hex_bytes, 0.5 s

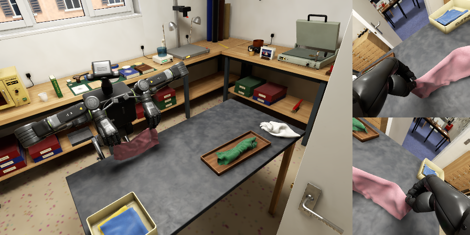R -351 656 826, 7 100 7, 59 1 -80, 0, tips 20 46 122, 22 56 126, 5 46 122, -12 47 122, -27 49 110. L -191 656 943, -8 100 -5, -60 -1 80, 0, tips 15 -42 123, 21 -55 126, 3 -52 125, -13 -47 121, -27 -49 109. Base. Camera 823, -4 54 84, 100 8 0

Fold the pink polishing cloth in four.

7E27FA80B800800800FFF8008008008008008008008008008008008008008008007E980481B800800800FFF800800800800800800800800800800800800800800800800800800
